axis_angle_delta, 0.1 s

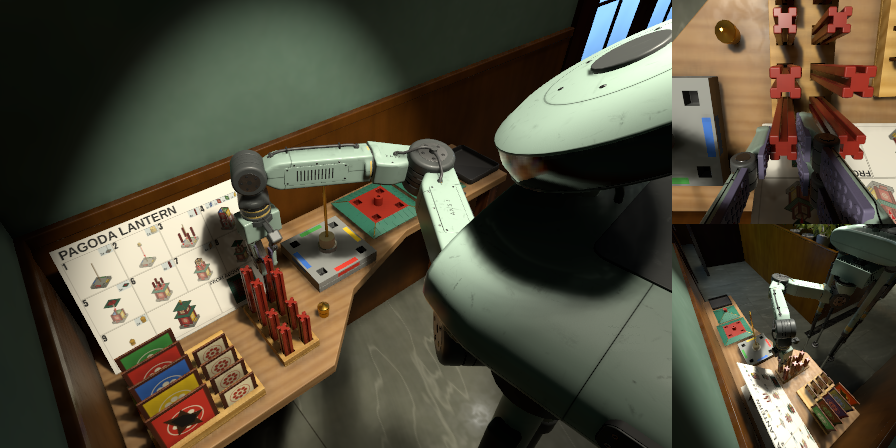R 712 59 152, 0 -1 -100, 14 99 -1, 21. Base. Camera 56 422 889, 56 -50 -66, -69 -73 -4

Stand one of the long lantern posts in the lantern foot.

position: 0.0 0.0 0.3; gripper: 1.0
base: 0.0 0.0 0.0
